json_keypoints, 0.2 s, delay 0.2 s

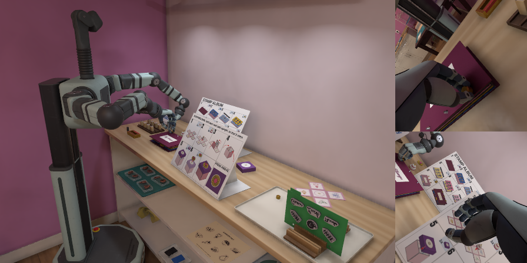R 440 -42 237, 22 26 -94, 61 72 34, 25, tips 13 21 104, 18 58 105, 3 58 105, -10 58 102. L 433 394 49, 1 -1 -100, 77 64 1, 9, tips 12 -31 105, 19 -52 107, 3 -53 107, -8 -34 56. Base. Camera 547 -1398 690, 3 94 -34, 100 -3 0
{"right": {"points": [414.0, -72.7, 350.4, 426.4, -57.7, 229.9, 453.5, -25.4, 245.0], "thumb": [12.8, 20.7, 104.4], "index": [17.6, 57.8, 105.1], "middle": [3.1, 58.3, 105.0], "ring": [-10.2, 58.3, 102.4]}, "left": {"points": [430.9, 395.1, 169.4, 443.7, 403.6, 49.5, 421.4, 385.0, 49.4], "thumb": [12.1, -31.0, 105.3], "index": [18.5, -52.4, 106.9], "middle": [3.3, -52.9, 107.0], "ring": [-8.5, -34.1, 55.7]}, "base": [0.0, 0.0, 0.000]}

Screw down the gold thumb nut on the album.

{"right": {"points": [413.7, -73.9, 350.5, 425.9, -58.8, 229.9, 453.3, -26.2, 245.3], "thumb": [13.1, 21.2, 104.7], "index": [17.6, 58.4, 105.0], "middle": [3.2, 58.3, 105.0], "ring": [-10.2, 57.7, 102.3]}, "left": {"points": [433.0, 392.8, 170.7, 443.4, 395.7, 50.8, 424.3, 389.8, 50.7], "thumb": [11.6, -46.6, 99.6], "index": [17.7, -46.6, 105.2], "middle": [3.5, -46.0, 104.4], "ring": [-8.5, -34.2, 55.7]}, "base": [-0.1, 0.0, 0.000]}
